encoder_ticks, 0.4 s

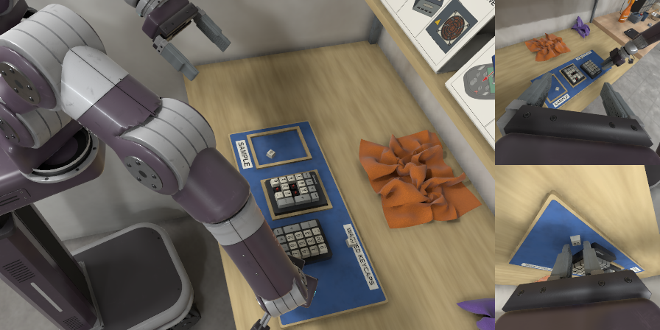R joints 59 41 60 50 -137 -42 47, 356 -481 888, 35 29 -89, -63 78 1, 24. L joints -31 10 20 132 142 43 13, 369 -111 1161, 41 -74 -53, -87 -49 1, 94. Torso joints 828. Base. Camera 126 -725 1678, 29 54 -79, 88 -47 0
2715,2512,2734,2612,487,1571,2582,24,1690,2166,2271,3554,3668,2537,2198,94,828,0,0,2048

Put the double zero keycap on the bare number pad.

2714,2519,2734,2608,490,1575,2579,24,1690,2166,2271,3554,3667,2537,2198,94,828,0,0,2048
